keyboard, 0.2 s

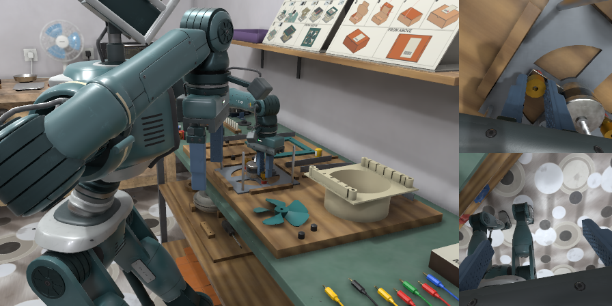R -32 233 606, 0 100 0, -18 0 -98, 110. L 111 465 1168, 0 100 0, -68 0 73, 22. Base. Camera 1333, 0 33 95, 100 -1 0

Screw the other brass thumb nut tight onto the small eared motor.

L> e9 x22
